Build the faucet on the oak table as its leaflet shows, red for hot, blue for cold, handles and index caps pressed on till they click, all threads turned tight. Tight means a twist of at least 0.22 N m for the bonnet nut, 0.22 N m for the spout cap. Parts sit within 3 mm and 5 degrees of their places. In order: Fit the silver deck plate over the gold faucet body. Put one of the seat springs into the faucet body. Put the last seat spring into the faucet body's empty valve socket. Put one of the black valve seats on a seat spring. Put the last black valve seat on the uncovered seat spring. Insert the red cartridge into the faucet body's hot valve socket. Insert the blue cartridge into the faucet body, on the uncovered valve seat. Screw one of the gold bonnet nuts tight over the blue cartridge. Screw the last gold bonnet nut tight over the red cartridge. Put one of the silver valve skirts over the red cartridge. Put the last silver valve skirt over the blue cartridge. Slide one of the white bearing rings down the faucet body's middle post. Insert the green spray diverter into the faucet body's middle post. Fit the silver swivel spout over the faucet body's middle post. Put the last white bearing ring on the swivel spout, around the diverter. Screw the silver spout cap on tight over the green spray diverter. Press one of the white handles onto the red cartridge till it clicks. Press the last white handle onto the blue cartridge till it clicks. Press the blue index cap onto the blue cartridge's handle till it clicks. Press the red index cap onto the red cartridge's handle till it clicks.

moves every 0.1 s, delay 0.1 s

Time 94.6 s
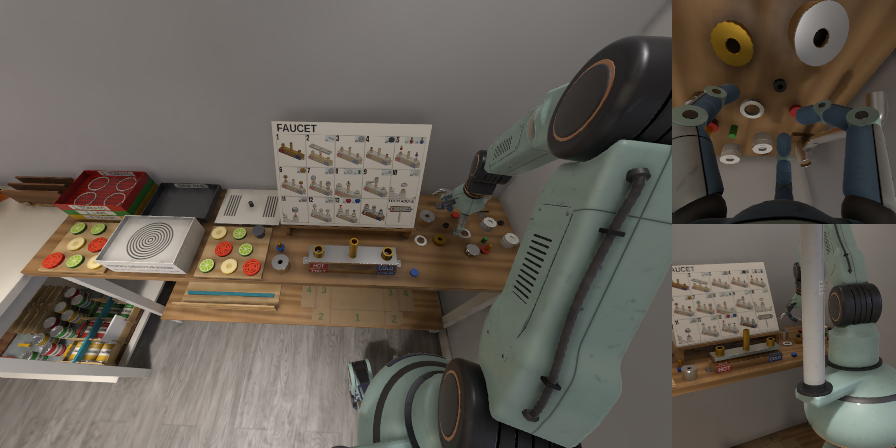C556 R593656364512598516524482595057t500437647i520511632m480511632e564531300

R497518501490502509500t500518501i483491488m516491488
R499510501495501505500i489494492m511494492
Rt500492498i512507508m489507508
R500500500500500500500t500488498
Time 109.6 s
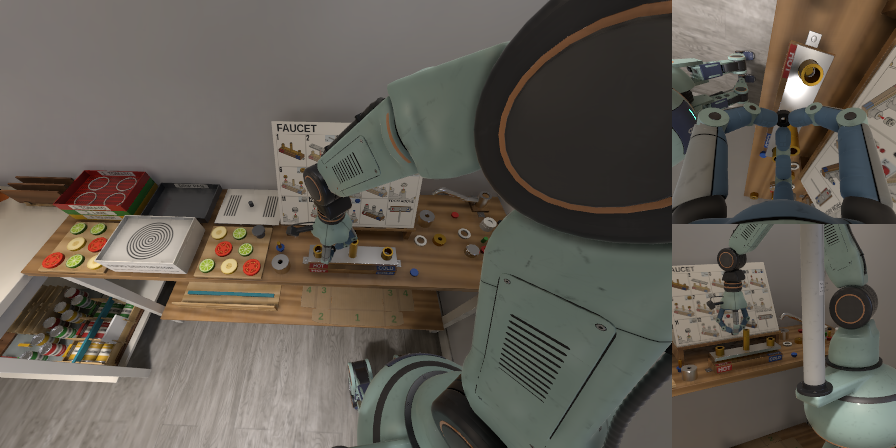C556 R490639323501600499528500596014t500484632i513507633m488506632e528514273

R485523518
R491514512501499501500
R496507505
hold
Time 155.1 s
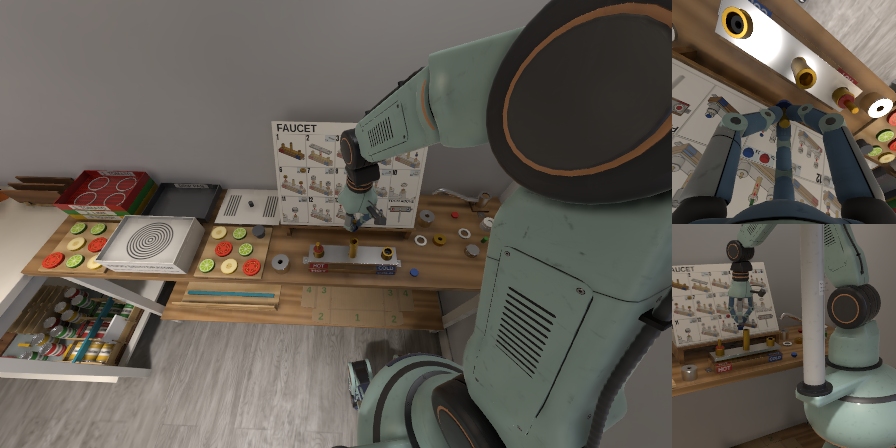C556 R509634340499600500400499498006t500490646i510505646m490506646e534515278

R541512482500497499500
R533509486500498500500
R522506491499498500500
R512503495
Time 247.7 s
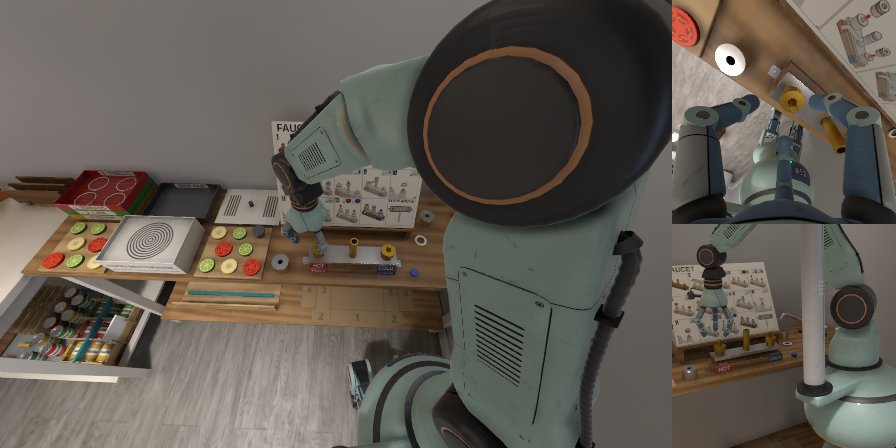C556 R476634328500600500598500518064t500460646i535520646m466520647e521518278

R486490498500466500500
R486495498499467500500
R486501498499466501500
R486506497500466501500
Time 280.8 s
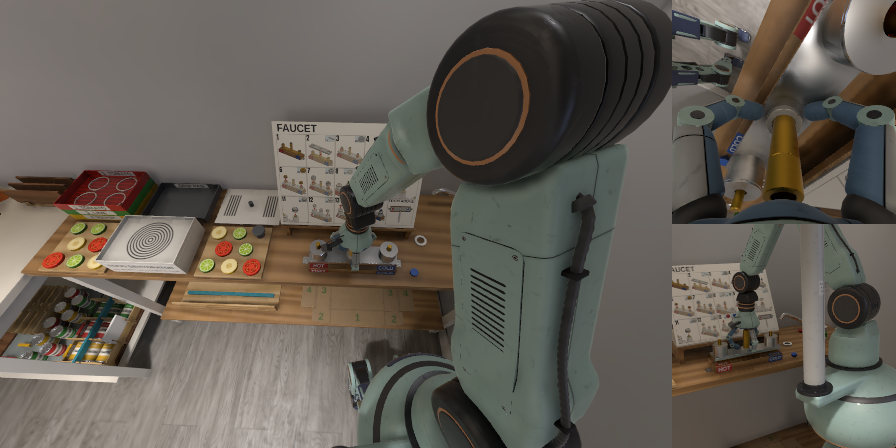C556 R506658329499600498498502600049t500467634i529516633m473516633e527522288

Rm494504504
R500500500i503502502
R500497500
R500489500i501500501
R500480501i498498499
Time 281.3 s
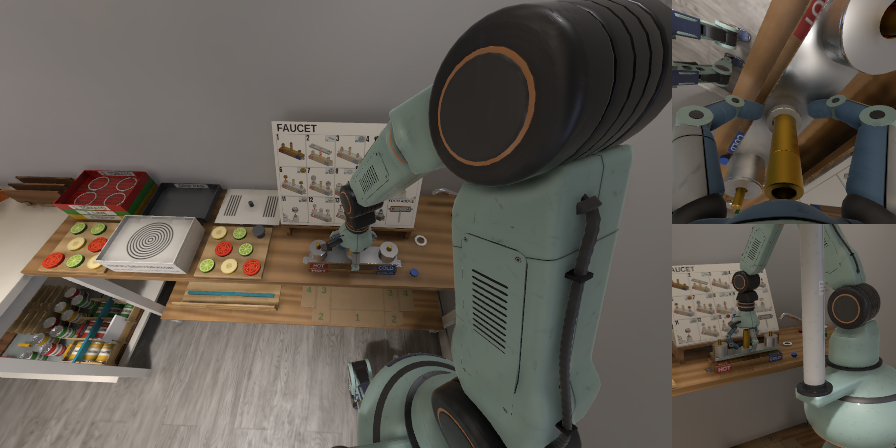C556 R506657328499600498498502600054t500467634i532519635m469518635e528521288

R501471501i497498499m503498498
R502466500
R507466502500501500500m504498498
R517472504
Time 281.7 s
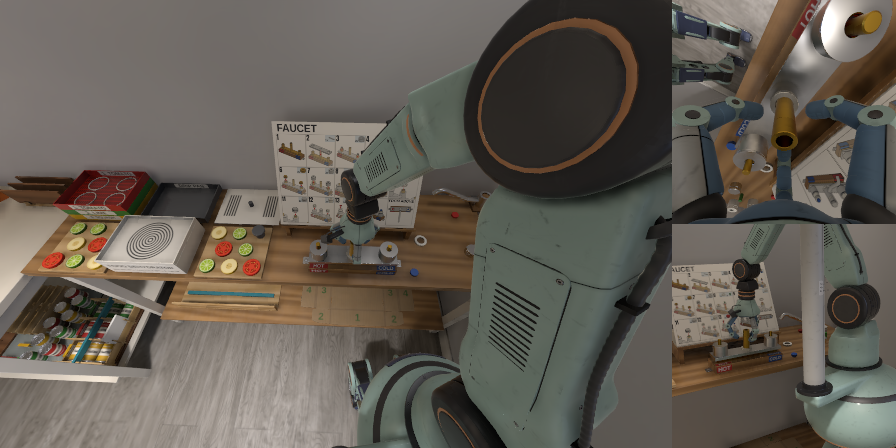C556 R506645329498600498498502600052t500467634i530517634m469518635e531516280

R528479506
R539484509500501499500
R546488510500502499500
R549491510500502500500
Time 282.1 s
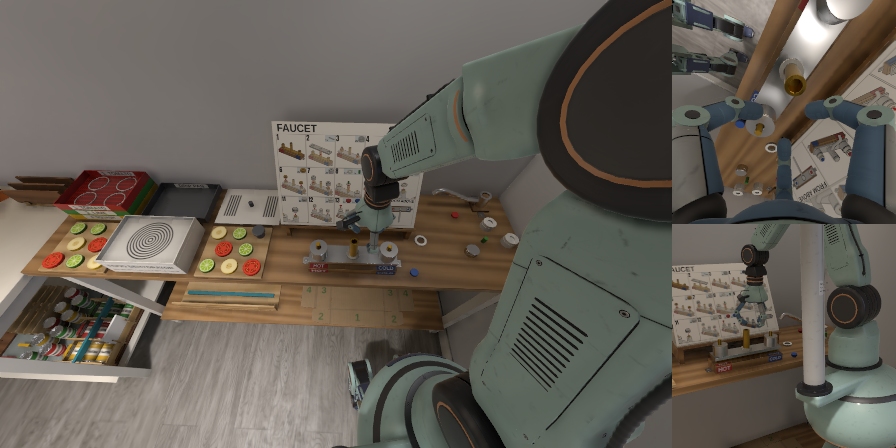C556 R518635331499600499500501600051t500467634i529517634m471517634e538512273

R550495509500502500500
R550500509500502499500
R549507508
R549513507500502499500
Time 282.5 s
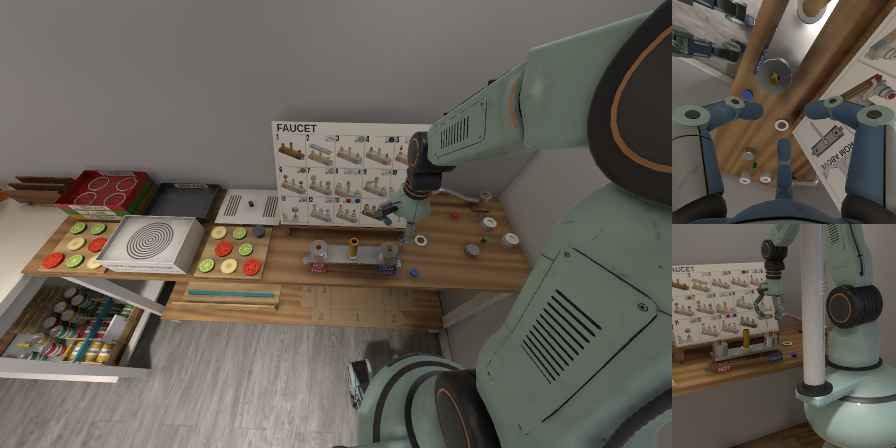C556 R539633335498600499503501600051t500467634i529517634m471517634e544512273

R548516506500502499500
R548517506500502499500
R548518506501502498500
R548518506
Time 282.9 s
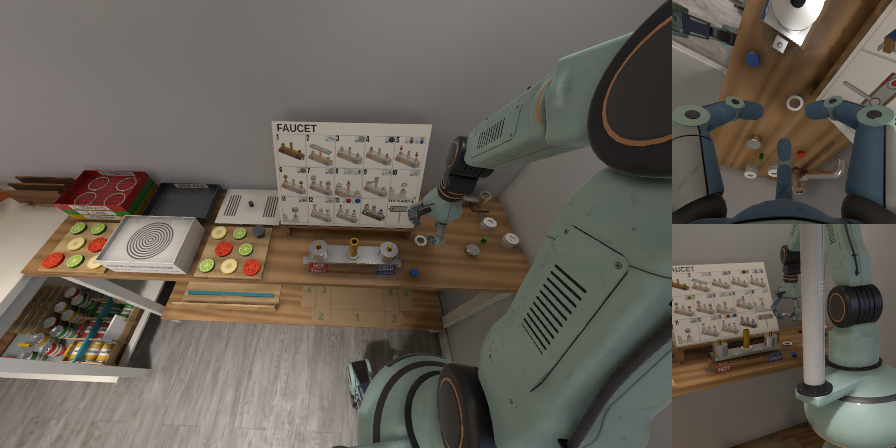C556 R561639338498600498505502600051t500467634i529517634m471517634e550515280

R547518506500502499500
R547518506
R548519507500502499500
R547519508
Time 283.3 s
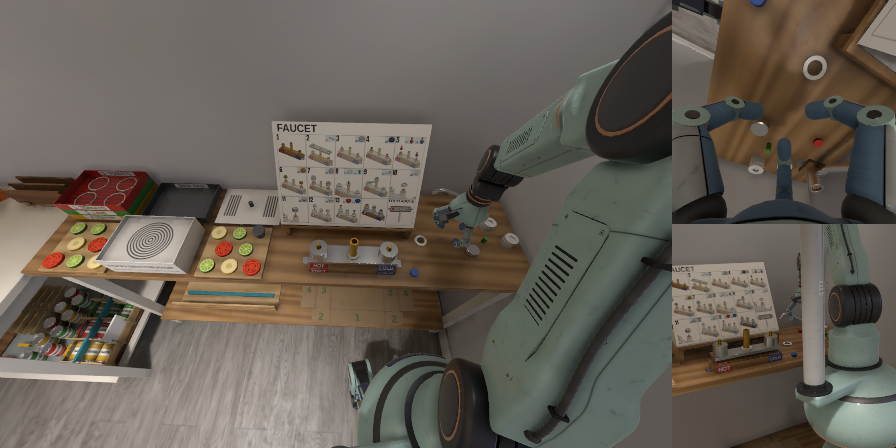C556 R582647341499600499508502600051t500467634i529517634m471517634e560521288

R546520508501501499500
R546521508
R544520508501501499500
R541519507
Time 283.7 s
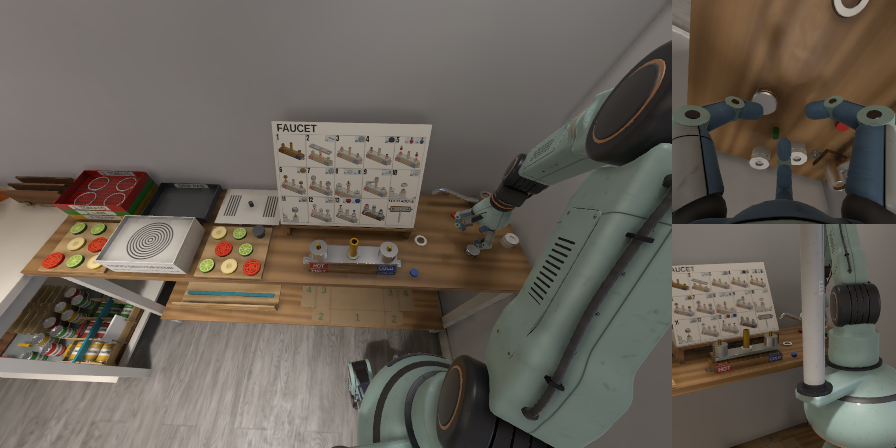C556 R603655345499600499509501600051t500467634i529517634m471517634e572529295

R533515506500501499500
R523510504
R513506502
R504502501
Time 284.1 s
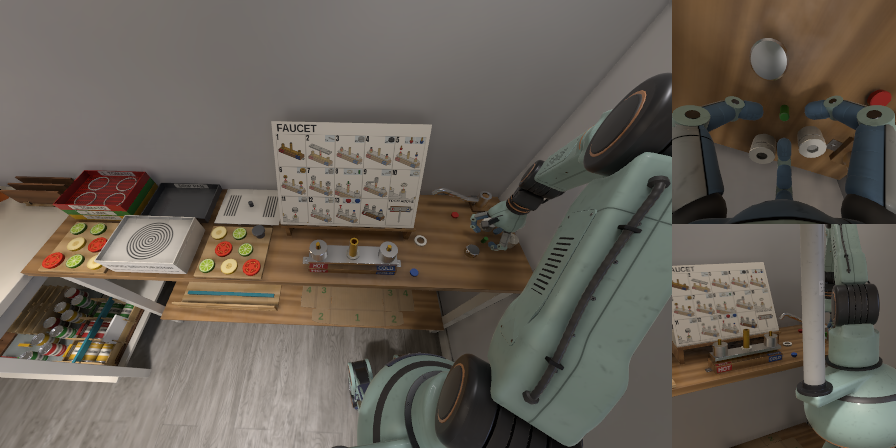C556 R617662347499600499511501599051t500467634i529517634m471517634e581538300

hold
hold
hold
Rt500511499i490494498m510494498
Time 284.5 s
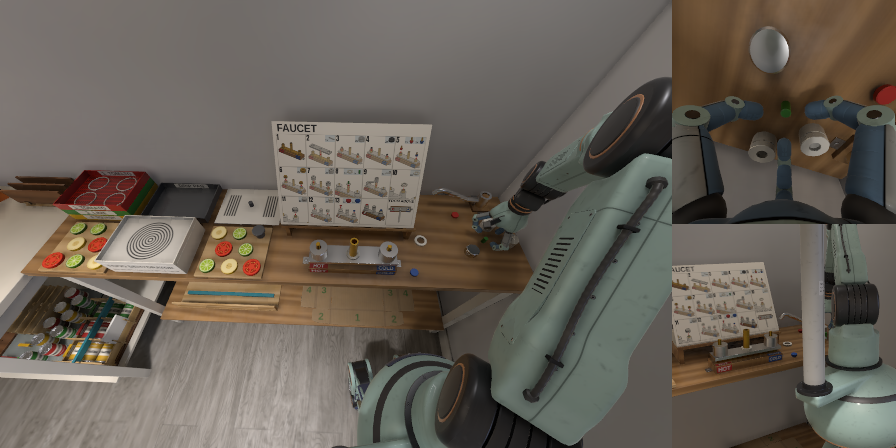C556 R619662348500600499511501599051t500467634i529517634m471517634e582538300

hold
hold
Rt500504499i496498499
Rt500505498i496498498m504498498
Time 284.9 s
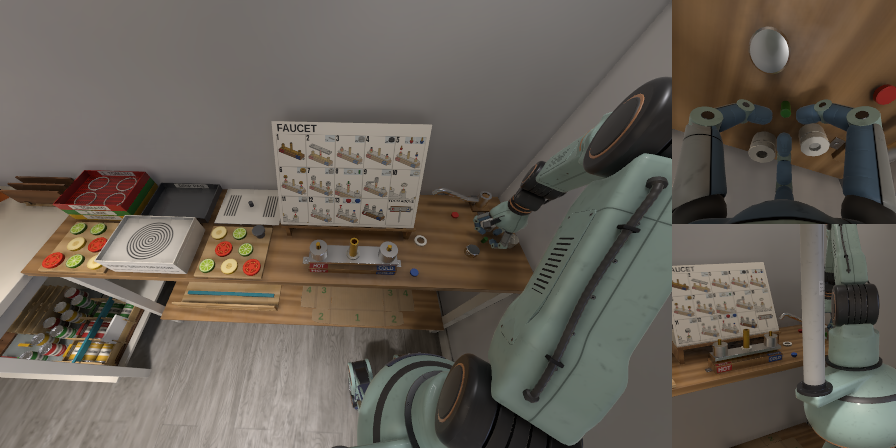C556 R619662348500600499511501599029t500477633i520511633m480512633e582538300

Rt500499500i499500500m500499500
R500503500t500504498i493496496m507496496
R499507500t500498501i500500501m499500501
R499511501501500500500t500504498i495497497m505497497
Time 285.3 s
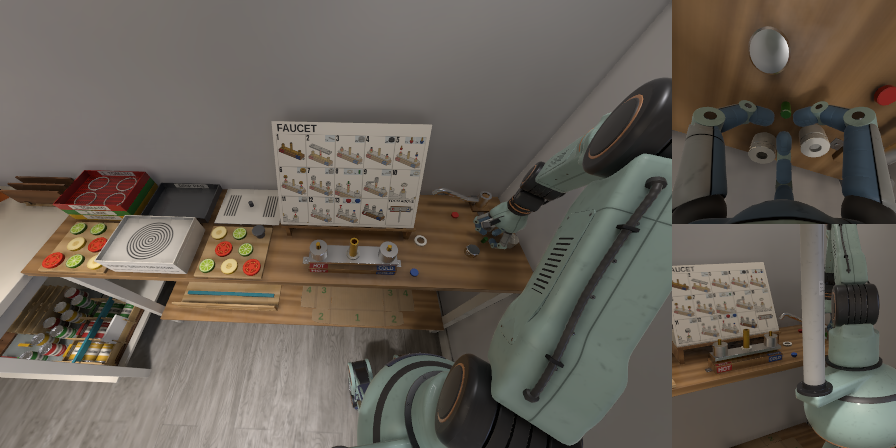C556 R619663348500600499511501599021t500480631i516509631m484509630e582538300

R499515501t500498501i503502502m497502502
R499514501
R499510500
R499505500
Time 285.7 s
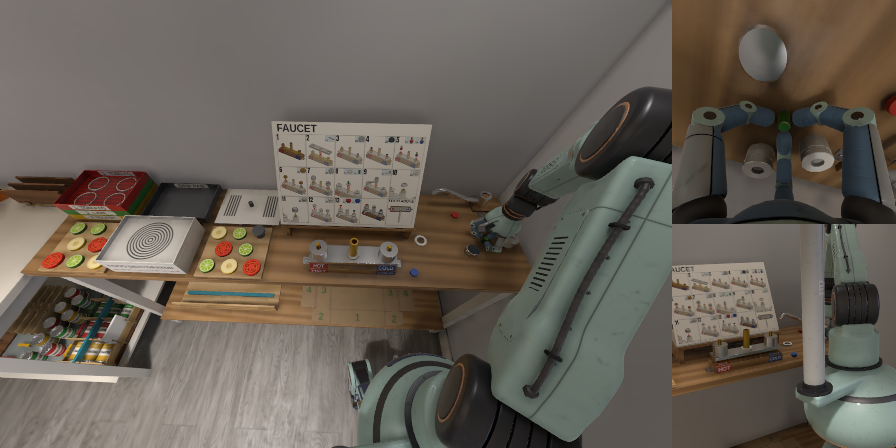C556 R618669348500600500511500599024t500479632i517510632m483510632e583541302

hold
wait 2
Rt500506500i496498500m504498500
hold
Ri496497500m504498500
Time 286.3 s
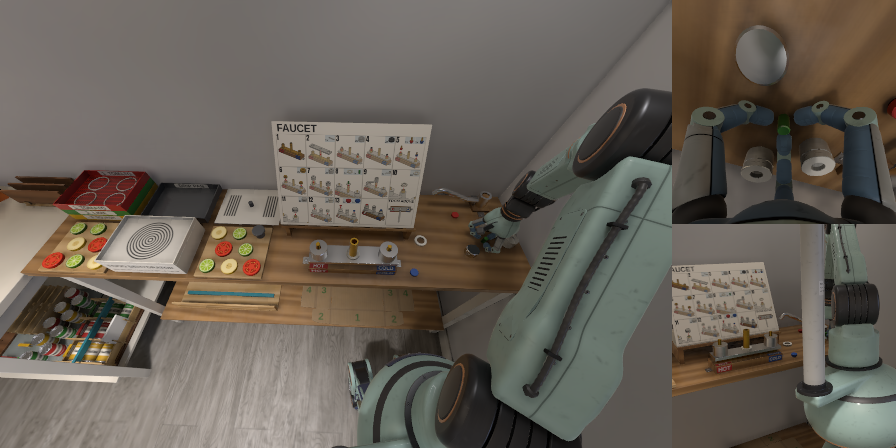C556 R618670348500600500511500599024t500480632i517510632m482510632e583542303

Rt500504500i496497500m504497500
Ri496497500m504497500
Rt500503500i496498500m504497500
Rt500504500i496498500m502499500
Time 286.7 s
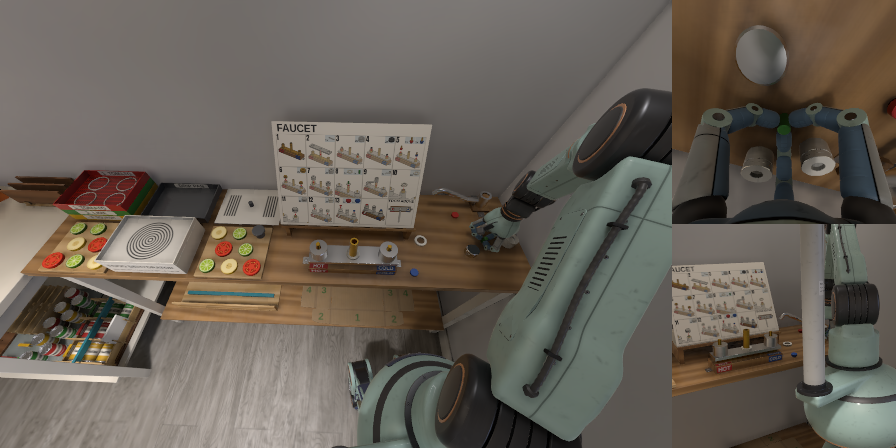C556 R618670348500600500511500599012t500486632i512507633m487507633e583542303

Rt500501499i498499498m502499498
Rt500502498i495497496m505497496
Rt500502497
R500499500
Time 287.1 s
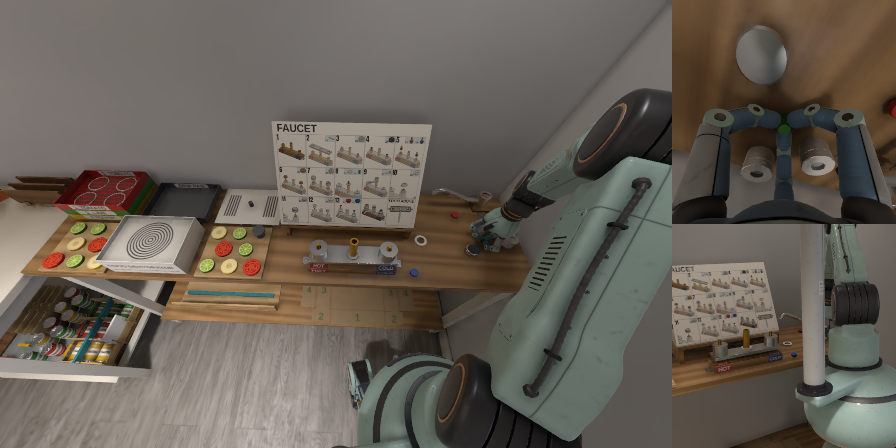C556 R618670348500600500511500599010t500487632i511506632m488507632e583542303

R500496500
R500494500
R500493500
R500494500
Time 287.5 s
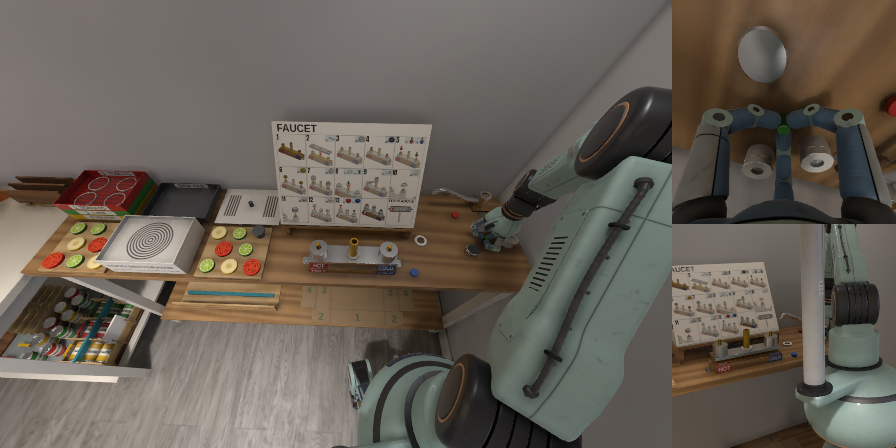C556 R618668348500600500511500599009t500487632i511506632m489506632e583541302

hold
hold
hold
R498497499
R493493499
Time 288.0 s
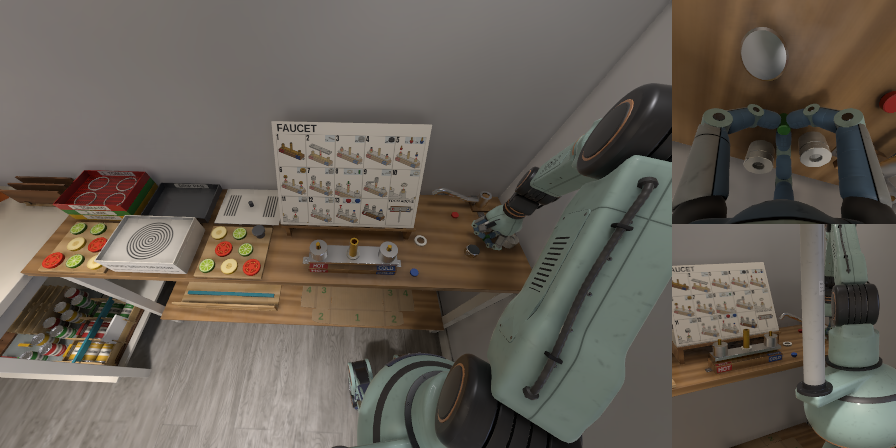C556 R618667348500600500511500599009t500487632i511506632m489506632e582540301

R483488497
R472483495
R462481493
R454481491
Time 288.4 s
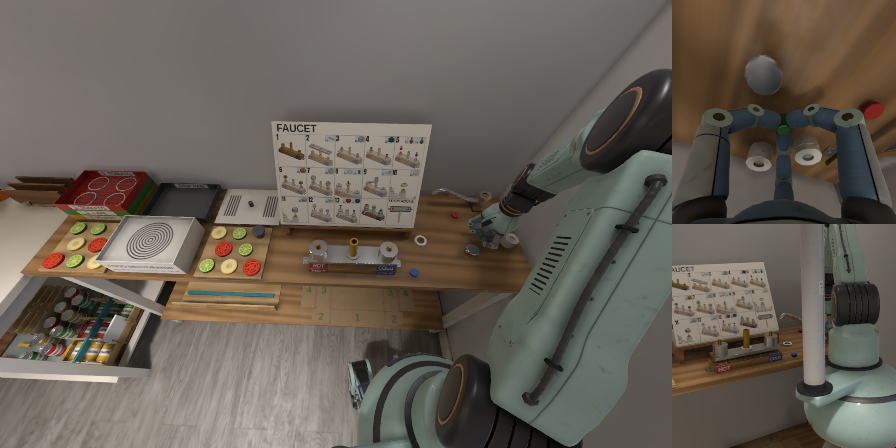C556 R611662347500600500511500599009t500487632i511506632m489506632e577535299

R452481491
R452481491
R451482491
R451483492
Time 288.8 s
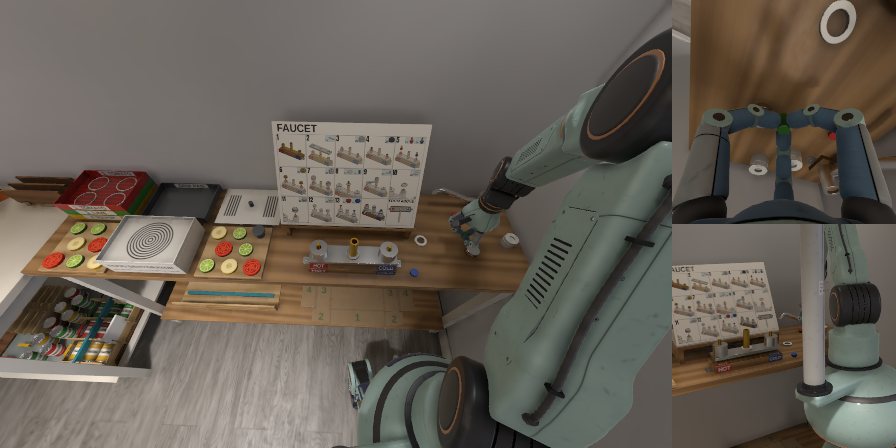C556 R590653343501600501511499599009t500487631i511506632m489506632e565525292

R450484493
R450484493500501501500
R451485492
R449485492
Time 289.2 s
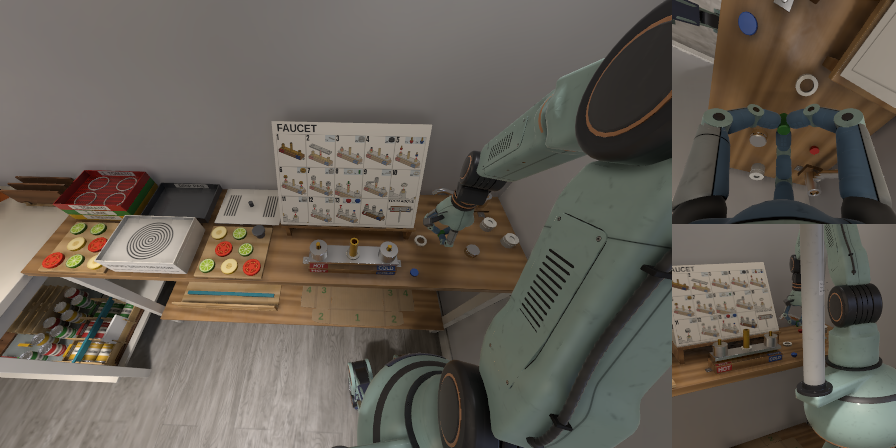C556 R568646339501600501511499599009t500487631i511506632m489506632e554518284

R450485493
R450485493
R450487493
R449489493499500500500
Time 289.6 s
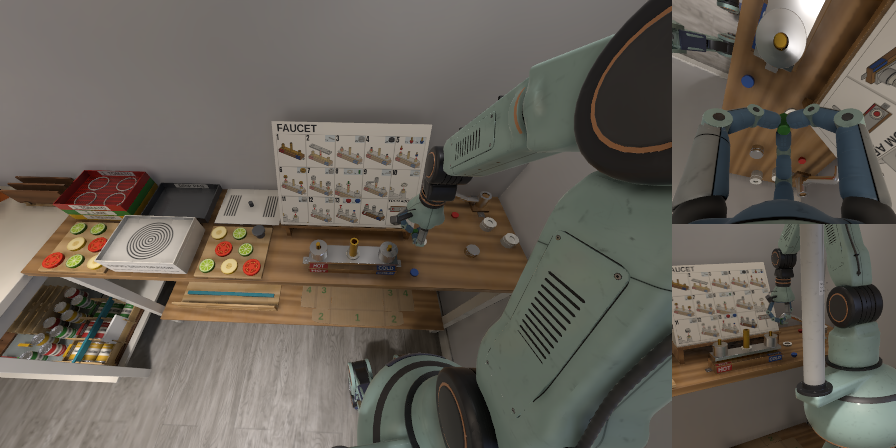C556 R546640336500600501512499599009t500487631i511506632m489506632e545513276

R448491493
R448493493
R451495494500501501500
R457497494
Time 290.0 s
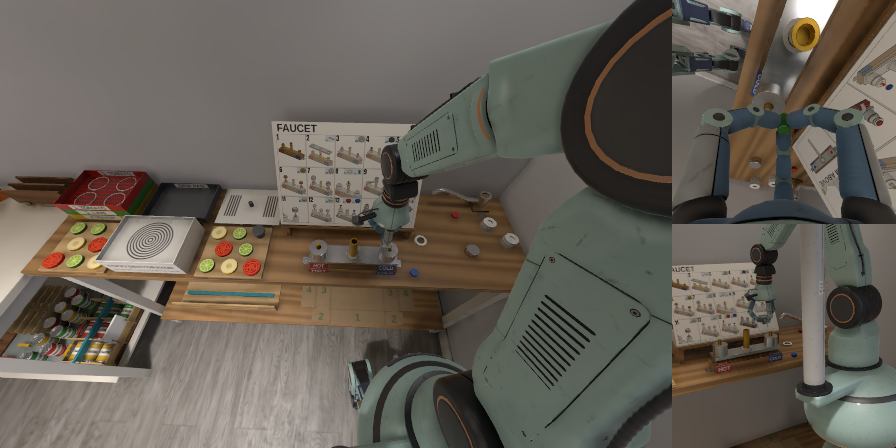C556 R524635332501600500512500599009t500487631i511506632m489506632e539512272

R469498496
R480499498
R491500499
hold
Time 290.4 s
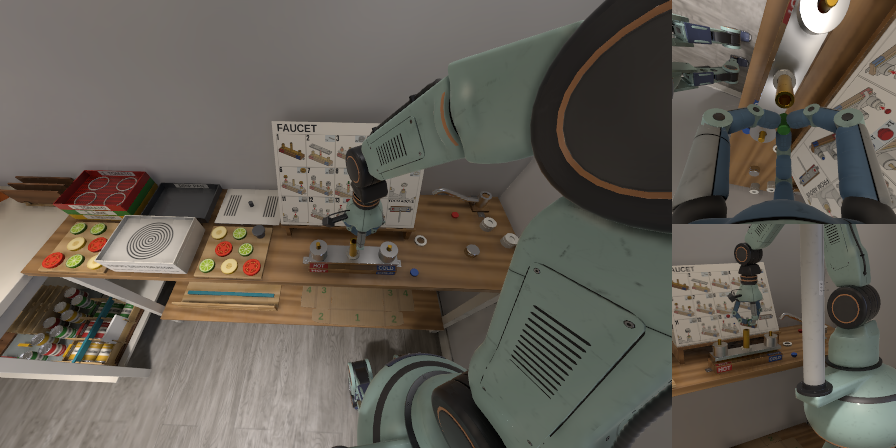C556 R509634330501600500513500599009t500487631i511506632m489506632e535512272

hold
hold
R497501499500500503500
R495502498500500504500
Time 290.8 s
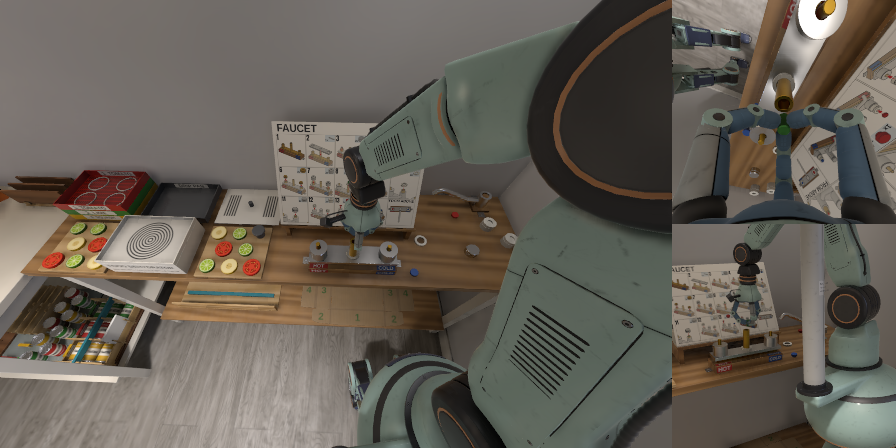C556 R508634330500600500513500599009t500487631i511506632m489506632e535512272

R495502498500499504500
R495502499500499503500
R497504500500500502500
R499507499
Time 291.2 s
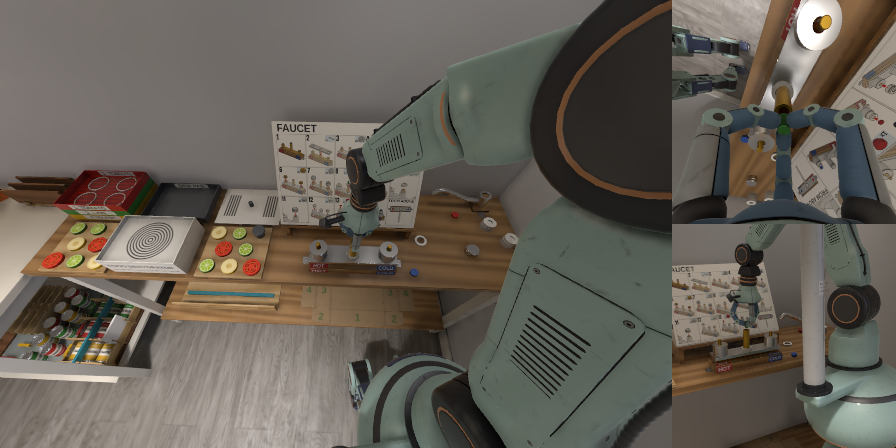C556 R506635329495600500512500599009t500487631i511506632m489506632e535512272

R501506499
R502504499
R501502500
R500501502
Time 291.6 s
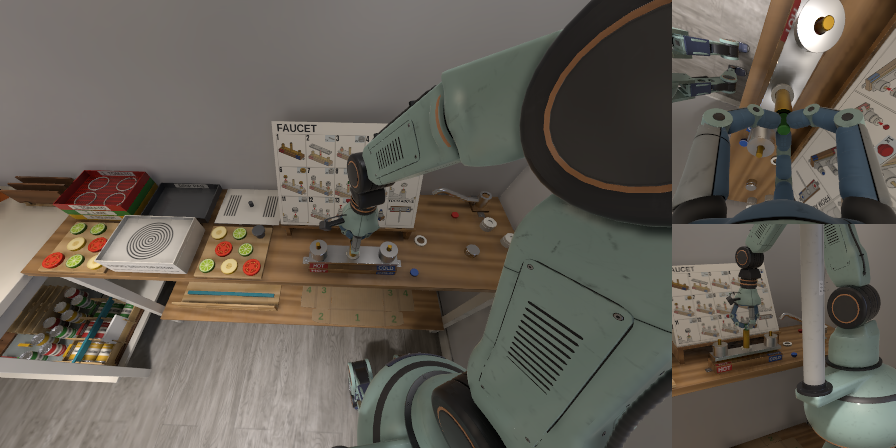C556 R506637329494600500512501599009t500487631i511506632m489506632e535513273

R499501502
R499501501
R498501500
R499501499
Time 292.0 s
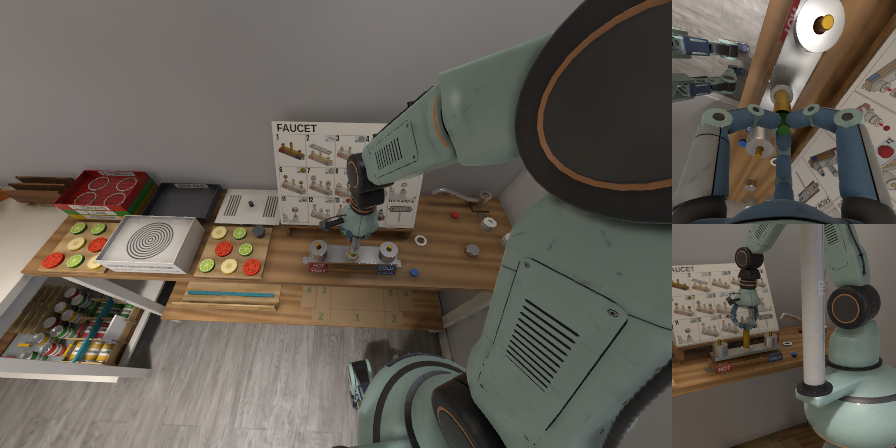C556 R506638329494600500512501599009t500487631i511506632m489506632e534513274

R500501498
hold
R501501500
hold
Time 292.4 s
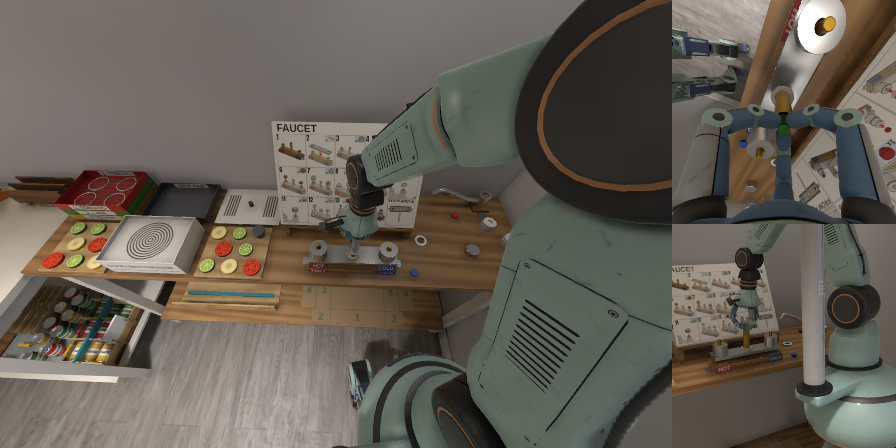C556 R506638329494600500512501599009t500487631i511506632m489506632e534513274

R500502501
R500503500t500502500i496497497
R500503500
hold
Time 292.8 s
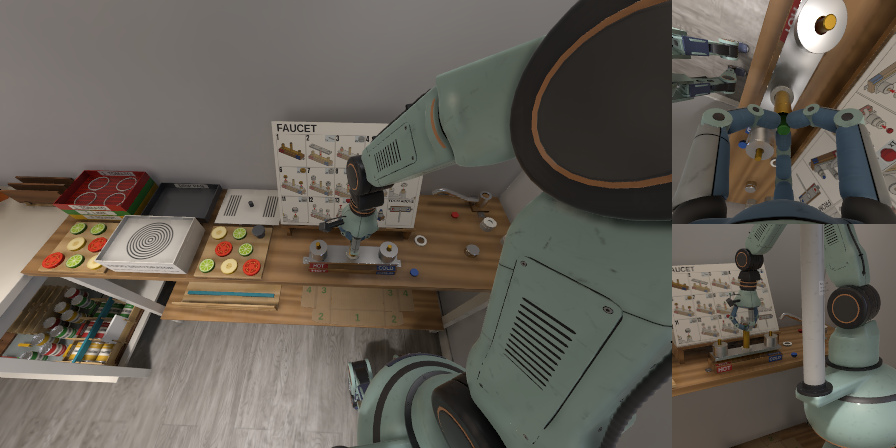C556 R506639329494600500512501599009t500487632i511506632m489506632e534513275

hold
R500501500t500501500i498499499m502499499
Rt500499500i499500500m501500500
Rt500498500i502501500m498501500
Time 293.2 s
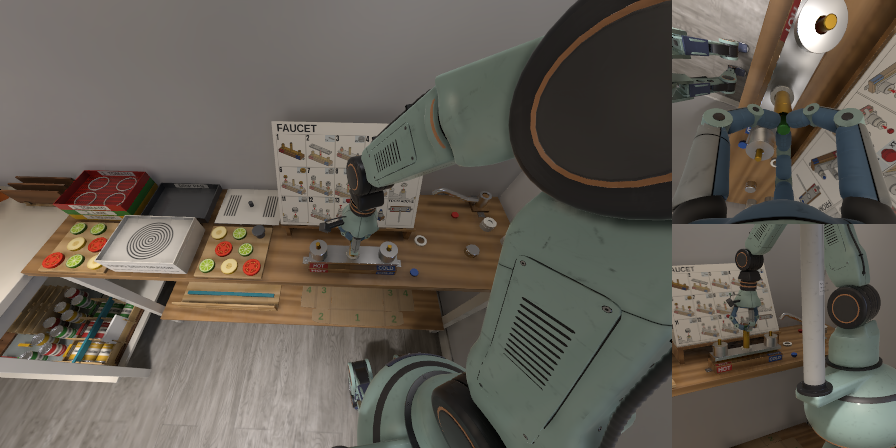C556 R506639329494600500512501599010t500487632i511505632m489506632e534513275

Rt500495500i504502500m496502500
Rt500494500i506504500m494503500
Rt500494501i506504500m494504501
Rt500495501i505504501m495504502
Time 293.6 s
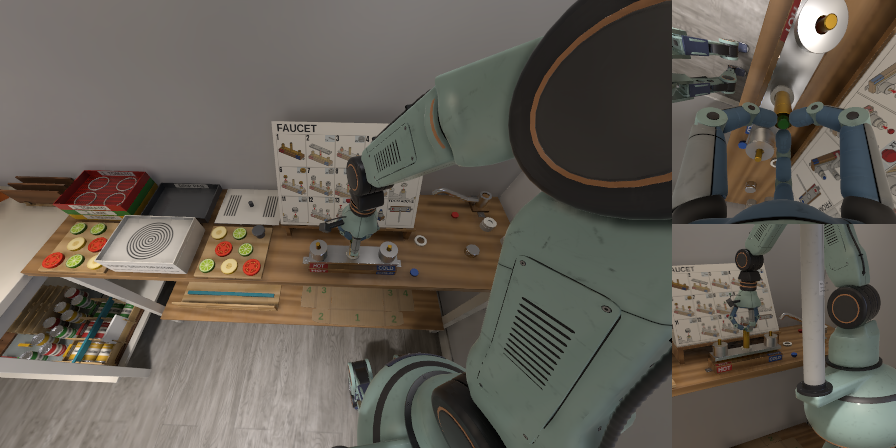C556 R506639329494600500512501599019t500482631i516508632m485508631e534513275

Rt500498501i501502501m498502501
R500498500t500501500m500500501
R500495500i499500500
R500492500
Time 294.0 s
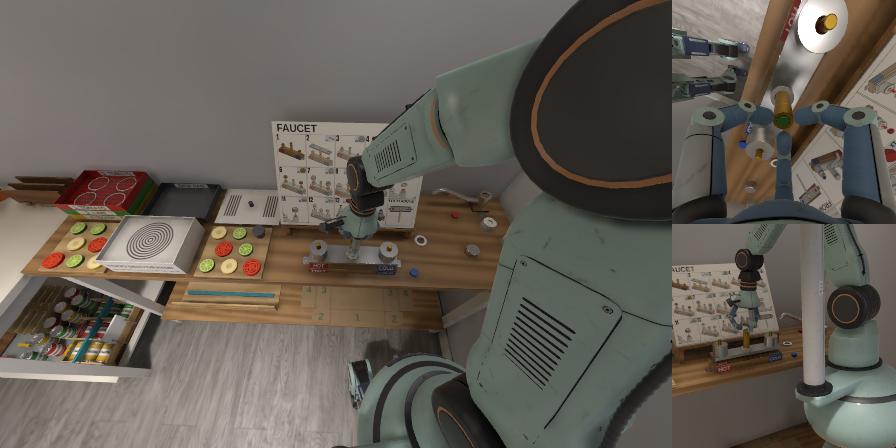C556 R506639329494600500512501599026t500479632i518511633m482510633e534513275

R500488500
R500488500
R500490500
R500494500
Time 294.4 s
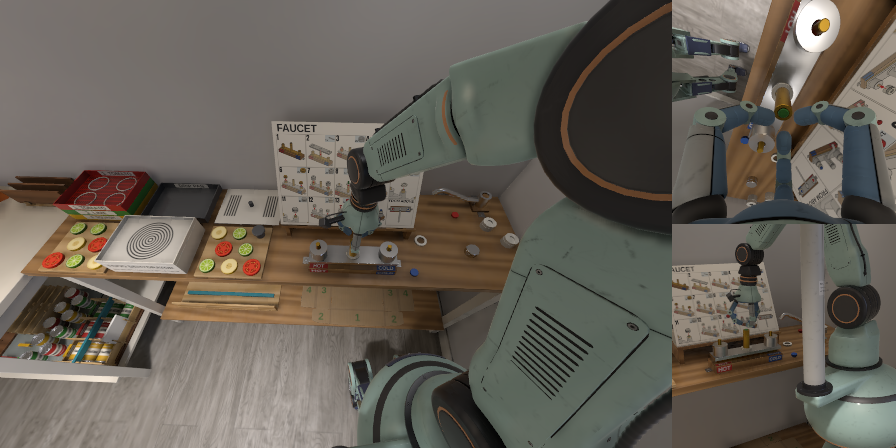C556 R506634329494600500512501599024t500480632i518510633m482510633e535512272

hold
hold
hold
R506499501t500488501i510506500m490506500
R515499502t500486503i512507502m488507502
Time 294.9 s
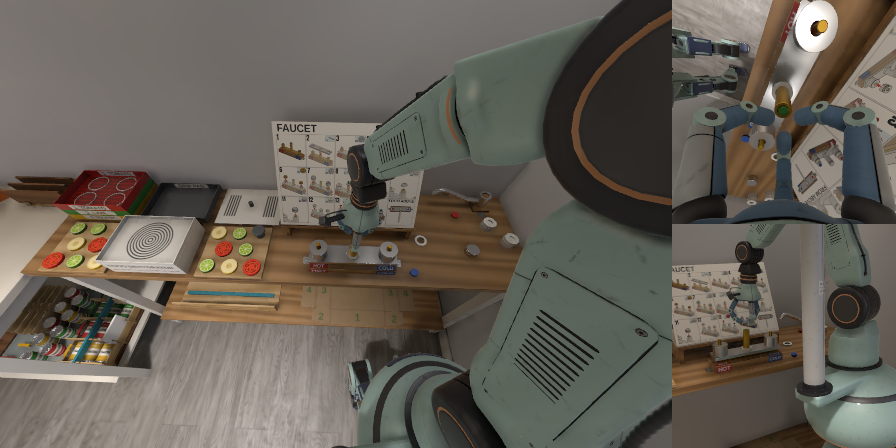C556 R506633329494600500512501599024t500480632i518510633m482510633e536511271

R527498502501500500500
R538497503
R546496504502500499500i502501501
R550496505
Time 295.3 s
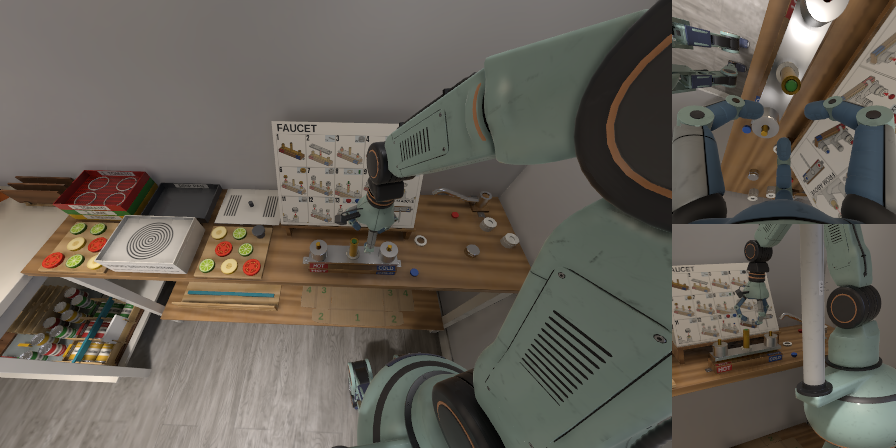C556 R517632330494600501512500599051t500467635i529517634m471516635e539510269

R551497507502500498500
R550500509502500498500
R549503513
R549505517502501499500
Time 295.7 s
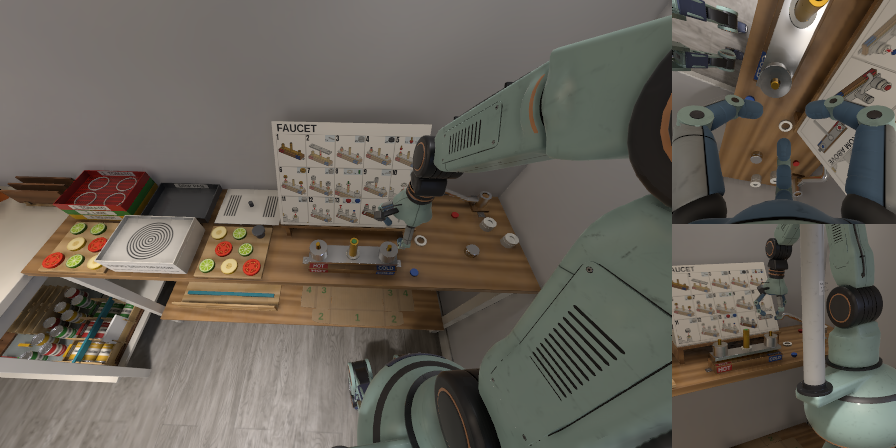C556 R539631333495600504512497599052t500466635i530517635m471517635e544510267

R548507520502501498500
R547507521
R547508522502500498500
R547508522
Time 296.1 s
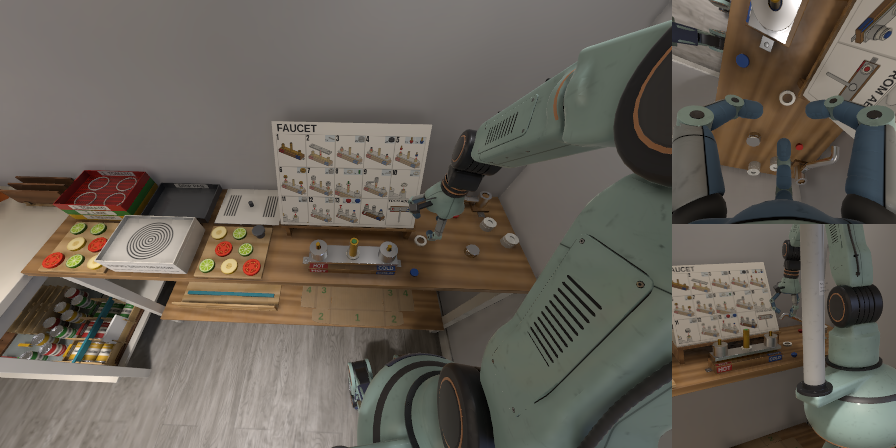C556 R560634341496600506513495599052t500466635i530517635m471517635e550513275

R548508522502500499500
R547508522502501499500
R546509522502501498500
R545510523502500498500
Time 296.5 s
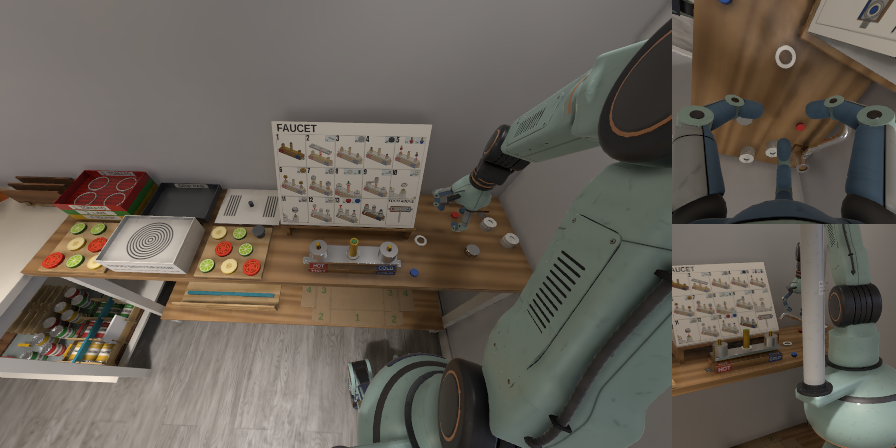C556 R581637351497600508513492599052t500466635i530517635m471517635e558518284

R542512526
R540514529502500499500
R538515532
R537516533502500499500
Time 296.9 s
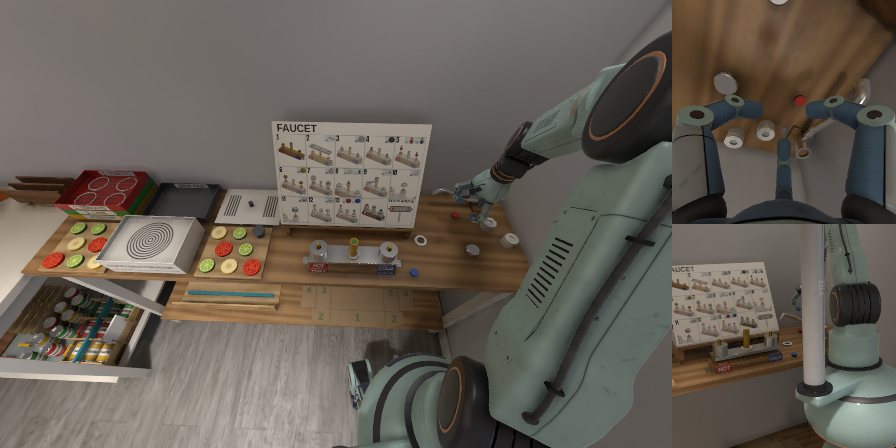C556 R600642362498599510513490599052t500466635i530517635m471517635e569528295

R536516533502500499500
R536516533502500499500
R534515532502500498500
R530514528
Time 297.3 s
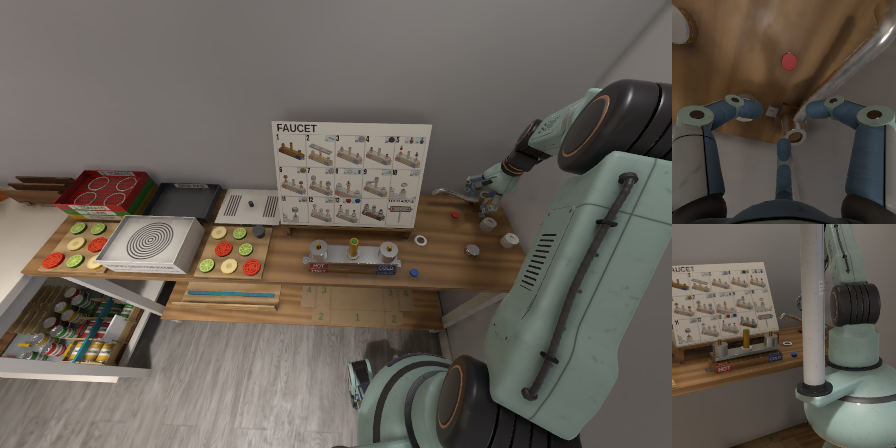C556 R616649377499599512513489599052t500466635i530517635m471517635e579542305

R522510520502500499500
R514506513
R506503506
hold
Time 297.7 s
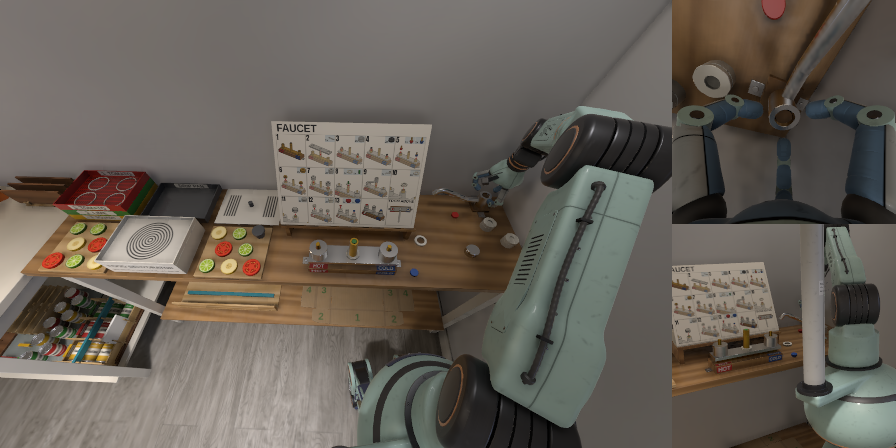C556 R626653386500599513512487598052t500466635i530517635m471517635e585554311

hold
hold
R500504500
R501509500
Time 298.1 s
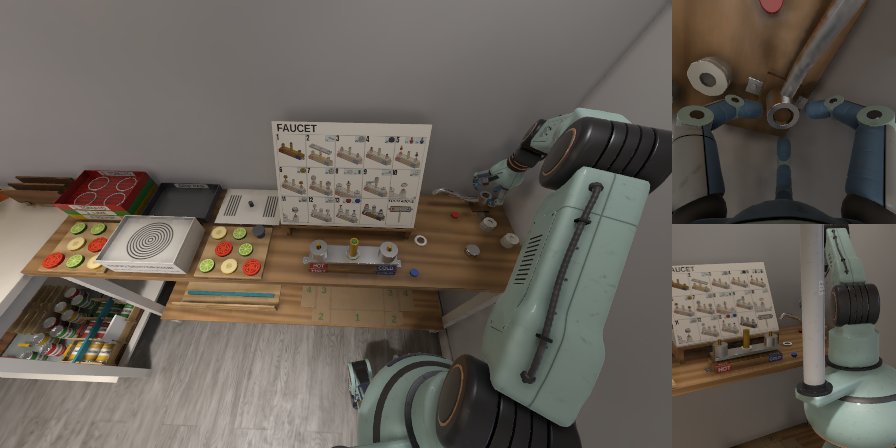C556 R626654386500599514512486598052t500466635i530517635m471517635e585555311

R501513501
R501516502
R500513502501500499500
R500508501
